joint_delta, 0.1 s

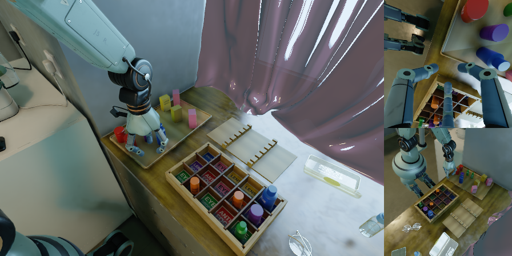R joints -7 8 128 -3 33 20, 341 43 98, 0 -1 -100, 99 -17 0, 44, tips 0 -30 146, 26 15 146, -26 15 147. Torso joints 149. Base. Camera 102 -340 573, 55 48 -68, 64 -77 -3

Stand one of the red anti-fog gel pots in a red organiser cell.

R420518474483511592499t500500500i500500500m500500500 B500500500
